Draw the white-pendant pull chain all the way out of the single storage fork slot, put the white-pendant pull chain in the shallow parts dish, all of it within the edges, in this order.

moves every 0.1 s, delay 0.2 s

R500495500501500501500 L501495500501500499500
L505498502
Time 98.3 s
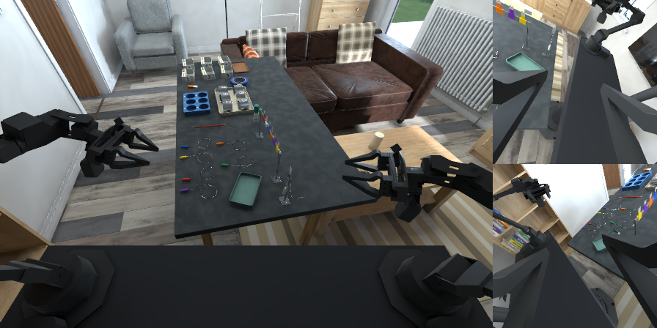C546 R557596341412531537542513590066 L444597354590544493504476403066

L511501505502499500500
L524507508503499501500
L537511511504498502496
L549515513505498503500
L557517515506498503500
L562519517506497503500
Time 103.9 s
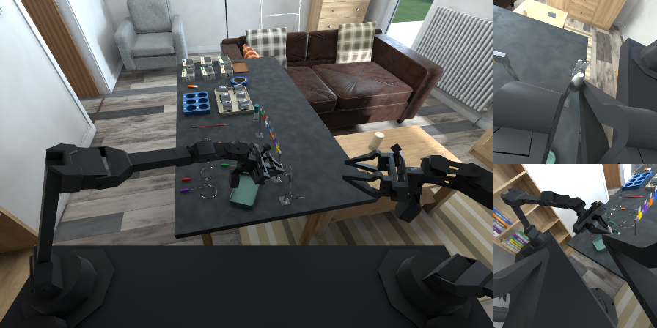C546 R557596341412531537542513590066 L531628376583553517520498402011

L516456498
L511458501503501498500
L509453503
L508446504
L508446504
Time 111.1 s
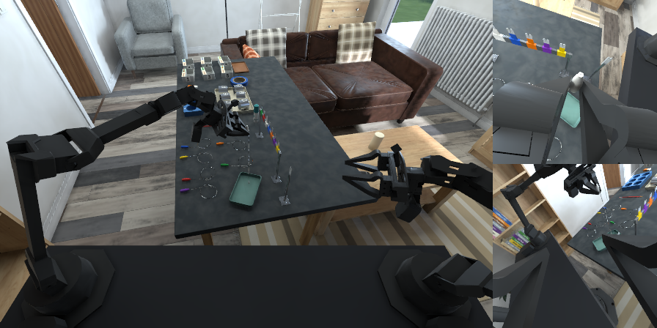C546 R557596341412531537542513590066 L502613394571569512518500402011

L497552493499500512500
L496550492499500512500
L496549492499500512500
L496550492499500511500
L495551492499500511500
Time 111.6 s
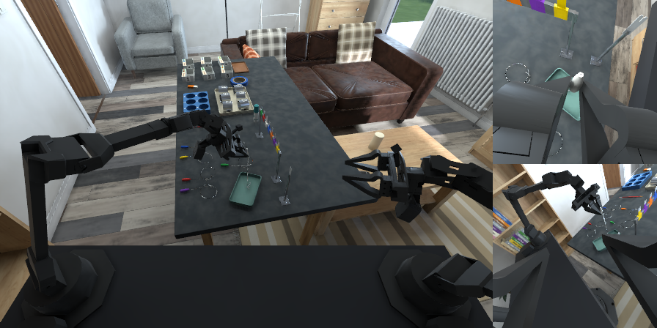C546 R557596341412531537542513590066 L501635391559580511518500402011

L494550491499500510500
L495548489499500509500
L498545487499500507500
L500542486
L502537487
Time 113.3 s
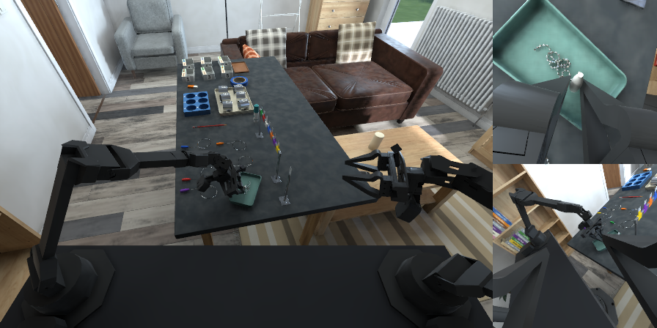C546 R557596341412531537542513590066 L498670383544589508518500402028

L503494500
L506478501
L508460502
L508442503
L505428505503501495517
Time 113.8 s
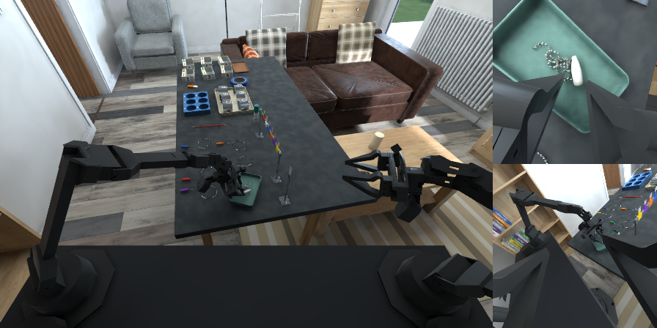C546 R557596341412531537542513590066 L498670383543590507518499402028

L497423506505501488500
L488426505507500481521
L479431503507499476500
L477436500506497475506
L481444499505497478500
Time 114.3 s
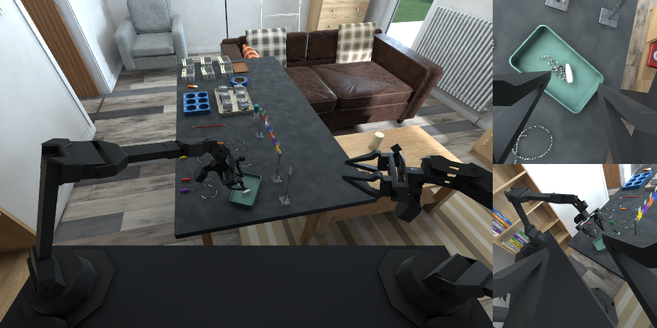C546 R557596341412531537542513590066 L496652383551586508515500401060

L487454498504497483500
L493467499
L497475500502498493500
hold
hold
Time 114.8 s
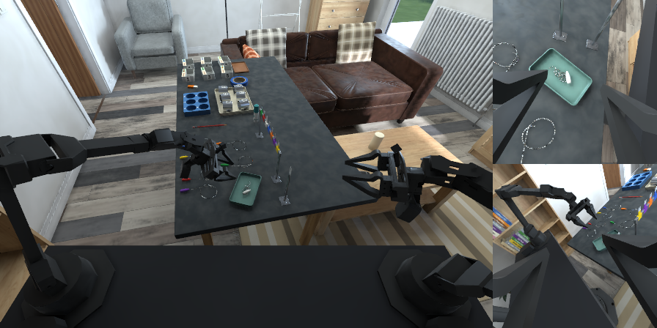C546 R557596341412531537542513590066 L490639382567573512517500402066

hold
hold
hold
hold
hold
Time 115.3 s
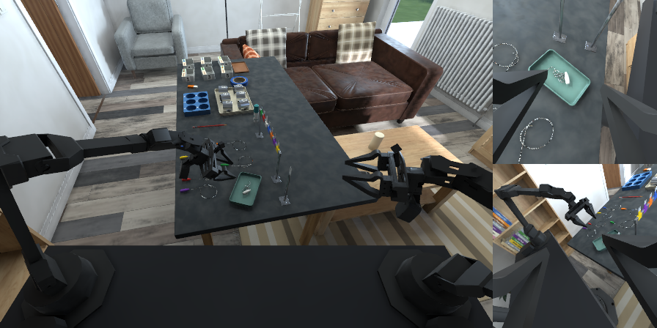C546 R557596341412531537542513590066 L490639382568572512518499402066

hold
hold
hold
hold
hold
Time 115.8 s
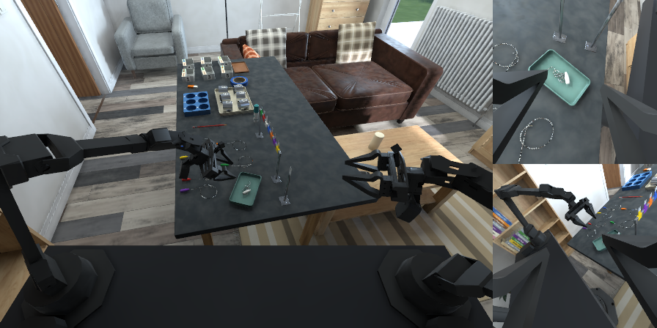C546 R557596341412531537542513590066 L490639382568572512518499402066

done
